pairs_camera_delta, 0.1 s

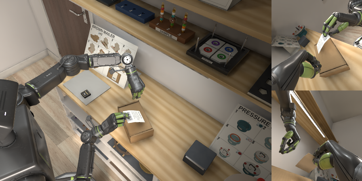R -46 136 1106, 89 -14 43, 25 -63 -74, 0, tips 15 40 124, 23 50 125, 6 51 125, -10 43 56, -22 42 51. L -8 34 1217, -1 66 75, -51 -65 56, 0, tips 15 -43 123, 24 -51 125, 6 -50 125, -10 -41 60, -22 -40 55. Base. Camera 1876, 0 -66 -75

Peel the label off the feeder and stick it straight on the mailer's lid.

R: position x=+0 y=+0 z=+0 rotation rx=-0.1 ry=-0.1 rz=+0.0 thumb thumb_x=+1 thumb_y=+11 thumb_z=-4 index index_x=-2 index_y=-7 index_z=-3 middle middle_x=+0 middle_y=-5 middle_z=-3 ring ring_x=+1 ring_y=+0 ring_z=+0 little little_x=+1 little_y=+0 little_z=+0 | L: position x=+0 y=+0 z=+1 rotation rx=-0.1 ry=+0.0 rz=+0.0 thumb thumb_x=+0 thumb_y=-1 thumb_z=-1 index index_x=+0 index_y=+1 index_z=+0 middle middle_x=+0 middle_y=+0 middle_z=+0 ring ring_x=+0 ring_y=+0 ring_z=-1 little little_x=+0 little_y=+0 little_z=+0 | base forward=+0 left=+0 turn_left=+0.0
